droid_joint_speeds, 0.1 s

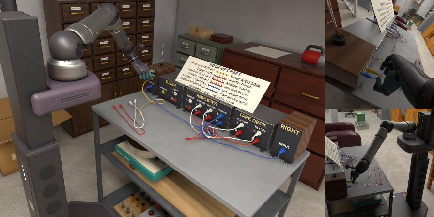R joints -31 78 6 50 131 -71 -28, 655 234 103, 28 1 -96, 2 -100 0, 12, tips 17 28 106, 17 66 108, 6 44 74, -10 40 66, -21 39 60. Torso joints 820. Base. Camera -348 -902 697, 64 62 -46, 72 -69 6

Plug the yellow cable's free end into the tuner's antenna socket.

[-0.06, -0.74, -0.16, 1.58, -0.70, 1.04, 0.15, 0.87, 0.000, 0.000, 0.000, 0.000, 0.000, 0.000, 0.000, 0.000, 0.000, 0.000, 0.000, 0.000, 0.000, 0.000, 0.000, 0.000, 0.000, 0.000, 0.00]
